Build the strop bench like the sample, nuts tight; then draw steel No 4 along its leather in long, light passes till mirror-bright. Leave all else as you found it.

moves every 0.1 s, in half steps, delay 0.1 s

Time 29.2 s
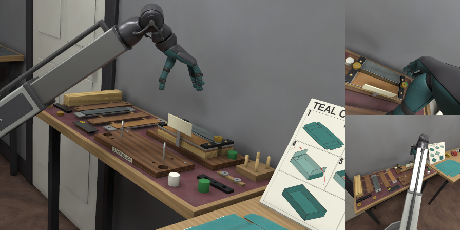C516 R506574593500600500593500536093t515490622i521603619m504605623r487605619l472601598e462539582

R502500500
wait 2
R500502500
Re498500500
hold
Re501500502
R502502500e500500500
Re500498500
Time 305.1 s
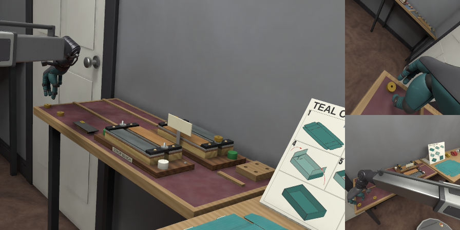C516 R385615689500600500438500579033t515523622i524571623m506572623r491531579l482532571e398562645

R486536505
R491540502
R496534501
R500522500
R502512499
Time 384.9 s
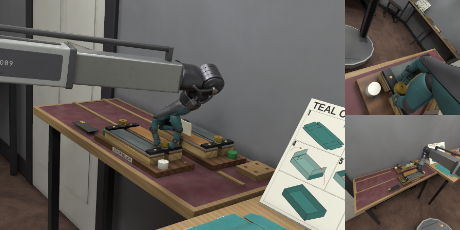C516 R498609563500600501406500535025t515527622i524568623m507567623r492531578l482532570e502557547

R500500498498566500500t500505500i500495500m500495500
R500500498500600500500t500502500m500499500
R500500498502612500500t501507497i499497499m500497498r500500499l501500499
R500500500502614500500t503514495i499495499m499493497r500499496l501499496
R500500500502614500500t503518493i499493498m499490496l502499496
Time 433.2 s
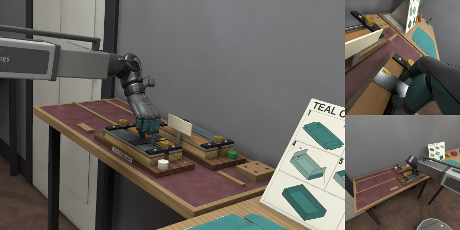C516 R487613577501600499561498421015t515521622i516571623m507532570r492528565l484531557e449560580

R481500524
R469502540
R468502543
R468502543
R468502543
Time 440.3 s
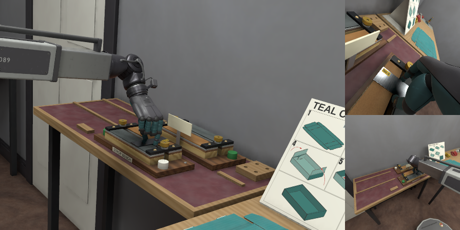C516 R486613578502600499561498421015t515522622i516572623m507532570r492528565l484531557e447560582

R466502543
R469502542
R469502542
R468502543
R472502536
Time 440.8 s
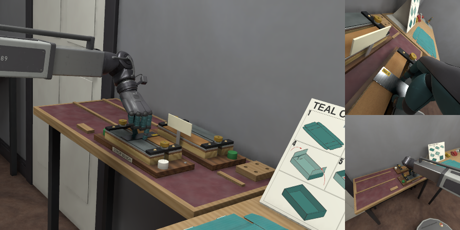C516 R477613590502600499561498421015t515522622i516572623m507532570r492528565l484531557e440561592

R496502507
R523502475
R536502458
R537500454
R537500454
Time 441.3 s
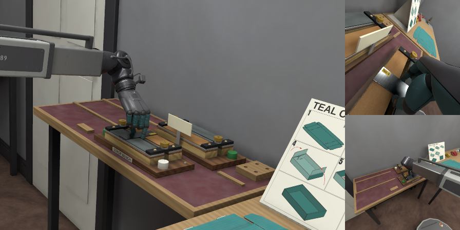C516 R479613588501600499561498421015t515522622i516571623m507532570r492528565l484531557e443560588

R537502454
R537502454
R531500460
R508500492
R481502524
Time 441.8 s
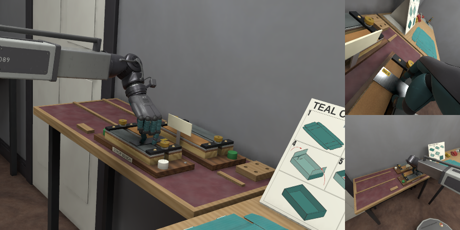C516 R487613577501600499561498421015t515522622i516572623m507532570r492528565l484531557e449560580

R469502540
R468502543
R468502543
R469502542
R469502542
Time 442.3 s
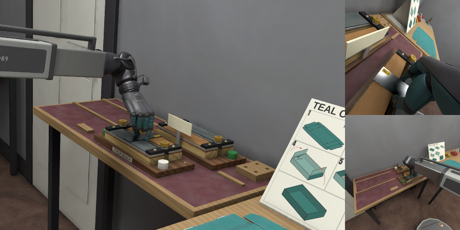C516 R479613588502600498561498421015t515522622i516572623m507532570r492528565l484531557e441561590

R472502536
R496502507
R521502474
R534502457
R537502454
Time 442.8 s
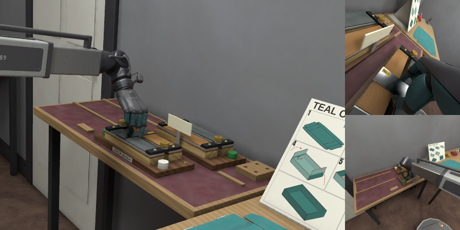C516 R477613590502600499561498421015t515522622i516571623m507532570r492528565l484531557e441560590

R539500452
R539500454
R537502454
R531502460
R509500490
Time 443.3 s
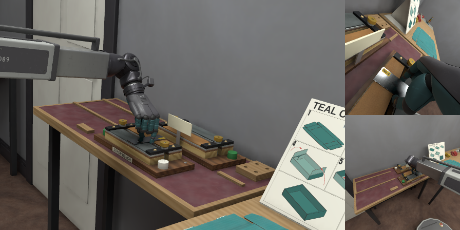C516 R486613578501600499561498421015t515522622i516571623m507532570r492528565l484531557e449560580

R484500523
R469502540
R466502543
R466502543
R468502543
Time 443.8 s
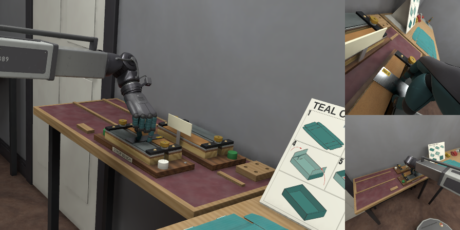C516 R481613585502600499561498421015t515522622i516572623m507532570r492528565l484531557e443560588

R468502543
R474502537
R497502505
R521502472
R534502455
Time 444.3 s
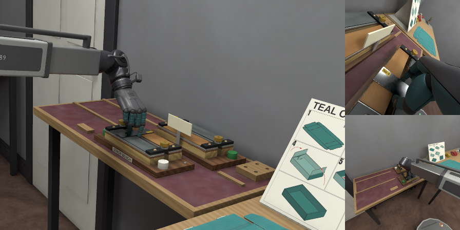C516 R475614592502600499561498421015t515522622i516571623m507532570r492528565l484531557e440560592

R539500452
R539500454
R537502454
R537502454
R531500460
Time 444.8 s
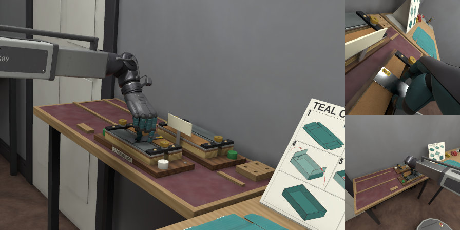C516 R484613580501600499561498421015t515522622i516571623m507532570r492528565l484531557e448560582

R508500492
R481502524
R469502540
R468502543
R468502543
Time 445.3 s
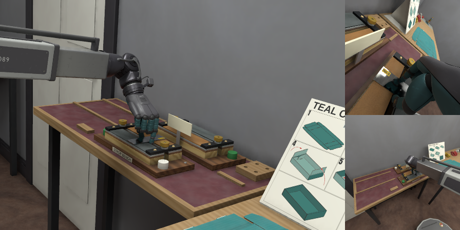C516 R483613583502600499561498421015t515522622i516572623m507532570r492528565l484531557e444560586

R466502543
R468502543
R474502537
R497502505
R521502472
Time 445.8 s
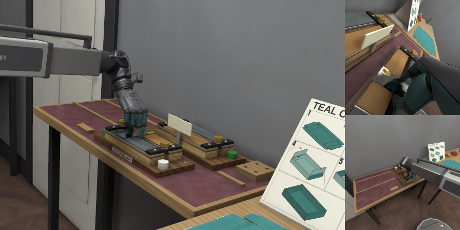C516 R474614593502600498561498421015t515522622i516571623m507532570r492528565l484531557e439561594

R534502455
R537502454
R537500454
R539500454
R539502454
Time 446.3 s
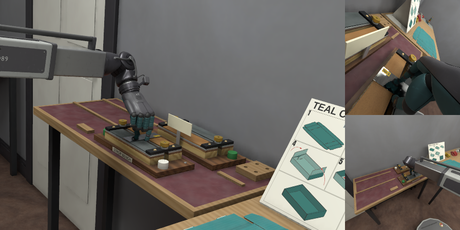C516 R483613583501600499561498421015t515522622i516571623m507532570r492528565l484531557e446560584

R531502460
R507500489
R482500522
R471502540
R468502543
